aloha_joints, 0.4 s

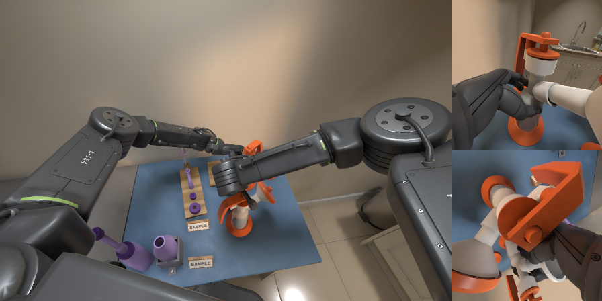R joints 95 1 -118 108 55 -71 -9, 438 42 153, 72 -44 -54, -14 67 -73, 0, tips 12 36 102, 21 39 105, 4 40 105, -8 35 51, -18 34 46. L joints 79 28 -124 66 11 38 120, 537 44 102, -43 -62 -65, -78 63 -8, 37, tips 19 -15 104, 24 -65 105, 5 -64 105, -8 -36 47, -18 -35 43. Torso joints 851. Base. Camera 128 20 658, 64 16 -76, 24 -97 0
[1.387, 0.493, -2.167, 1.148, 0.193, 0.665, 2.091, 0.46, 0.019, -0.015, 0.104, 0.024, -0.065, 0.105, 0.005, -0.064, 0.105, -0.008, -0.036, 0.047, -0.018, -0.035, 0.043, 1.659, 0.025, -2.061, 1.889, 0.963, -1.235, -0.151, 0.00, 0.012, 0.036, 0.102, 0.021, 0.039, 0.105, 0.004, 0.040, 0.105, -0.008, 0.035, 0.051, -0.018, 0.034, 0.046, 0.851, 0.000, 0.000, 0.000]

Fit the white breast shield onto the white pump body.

[1.381, 0.426, -2.204, 1.028, 0.157, 0.798, 2.115, 0.27, 0.019, -0.059, 0.083, 0.017, -0.039, 0.097, 0.005, -0.040, 0.096, -0.008, -0.035, 0.047, -0.018, -0.035, 0.043, 1.663, 0.028, -2.055, 1.873, 0.973, -1.226, -0.173, 0.00, 0.012, 0.037, 0.102, 0.020, 0.037, 0.104, 0.004, 0.039, 0.104, -0.008, 0.035, 0.050, -0.017, 0.034, 0.045, 0.851, 0.000, 0.000, 0.000]
